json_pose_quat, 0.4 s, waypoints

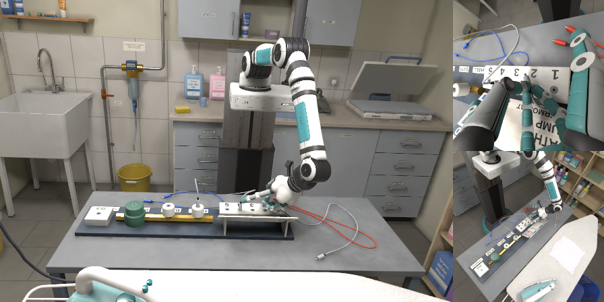R 545 24 86, -50 -40 -77, 63 44 -64, 5, tips 0 -8 144, 97 -31 141, 9 8 146, -9 8 146, -97 -32 141. Base. Camera 1527 -186 706, -91 5 -40, 3 100 6
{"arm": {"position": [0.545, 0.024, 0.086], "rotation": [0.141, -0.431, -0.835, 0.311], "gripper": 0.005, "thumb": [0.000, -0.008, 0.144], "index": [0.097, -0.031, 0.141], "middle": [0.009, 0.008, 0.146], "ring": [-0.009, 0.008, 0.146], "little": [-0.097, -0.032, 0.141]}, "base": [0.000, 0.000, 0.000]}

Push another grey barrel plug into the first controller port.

{"arm": {"position": [0.546, 0.024, 0.100], "gripper": 0.000, "thumb": [0.000, -0.005, 0.143], "index": [0.089, -0.029, 0.145], "middle": [0.003, 0.005, 0.143], "ring": [-0.004, 0.005, 0.143], "little": [-0.093, -0.030, 0.144]}}
